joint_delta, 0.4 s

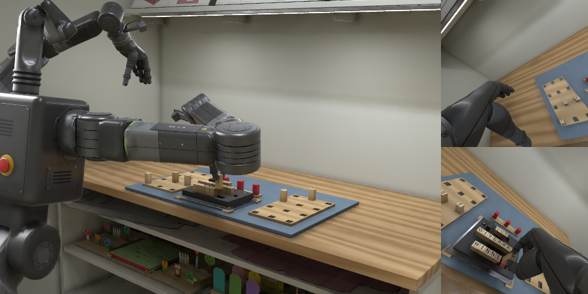R joints 97 84 -78 134 63 -80 65, 425 -339 104, 1 0 -100, 97 -23 1, 4, tips 16 33 124, 16 59 126, 6 45 62, -10 43 56, -22 41 51. L joints 129 17 -77 85 82 -100 67, 514 17 345, 0 0 -100, -100 0 0, 96, tips 15 12 123, 21 -106 124, 4 -106 125, -13 -107 122, -28 -104 102. Torso joints 186. Base. Camera -835 -1013 466, 87 46 -19, 48 -88 2

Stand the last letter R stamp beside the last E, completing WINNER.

R455497474509437530543496t501510497i501491497m500500500r500500500l500500500 B500500500
